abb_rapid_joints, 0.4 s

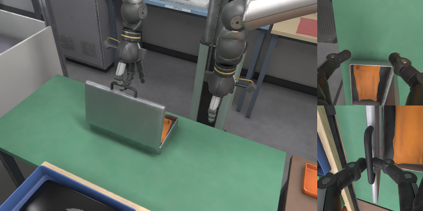R joints 99 37 -113 111 -64 -20 -20, 568 -167 244, 37 2 -93, -93 -2 -37, 3, tips 0 -12 142, 23 93 137, 0 8 145, -23 93 137. L joints 94 28 -111 103 -71 -1 -15, 497 125 204, 0 0 -100, 100 1 0, 59, tips 0 39 145, 23 -103 129, 0 -38 147, -23 -103 129. Torso joints 900. Base. Camera 1161 225 799, -68 -30 -67, -43 90 3
T_ROB_R: MoveAbsJ [99.1,37.3,-112.8,111.0,-63.6,-19.8,-20.4], vmax, fine, tool0;
T_ROB_R: g_MoveTo 2.8;
T_ROB_R: Set_thumb [0.0,-12.3,142.4];
T_ROB_R: Set_index [23.0,92.8,137.3];
T_ROB_R: Set_middle [0.0,8.3,144.9];
T_ROB_R: Set_ring [-23.0,92.8,137.3];
T_ROB_L: MoveAbsJ [94.3,27.9,-110.5,102.9,-71.1,-0.6,-15.4], vmax, fine, tool0;
T_ROB_L: g_MoveTo 59.1;
T_ROB_L: Set_thumb [0.0,39.2,145.1];
T_ROB_L: Set_index [23.0,-102.8,129.0];
T_ROB_L: Set_middle [0.0,-37.6,146.8];
T_ROB_L: Set_ring [-23.0,-102.6,129.2];
Set_torso [900.1];
Set_base [0.0,0.0,0.0];

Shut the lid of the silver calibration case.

T_ROB_R: MoveAbsJ [96.3,39.8,-117.0,124.7,-63.6,-33.0,-11.1], vmax, fine, tool0;
T_ROB_R: g_MoveTo 0.3;
T_ROB_R: Set_thumb [0.0,-5.7,140.1];
T_ROB_R: Set_index [23.0,87.8,141.3];
T_ROB_R: Set_middle [0.0,-6.0,138.3];
T_ROB_R: Set_ring [-23.0,84.9,142.5];
T_ROB_L: MoveAbsJ [94.1,27.7,-110.6,102.7,-70.9,-0.8,-15.5], vmax, fine, tool0;
T_ROB_L: g_MoveTo 59.8;
T_ROB_L: Set_thumb [0.0,39.6,145.2];
T_ROB_L: Set_index [23.0,-102.4,129.4];
T_ROB_L: Set_middle [0.0,-38.0,146.8];
T_ROB_L: Set_ring [-23.0,-102.6,129.3];
Set_torso [902.1];
Set_base [0.1,-0.2,0.0];
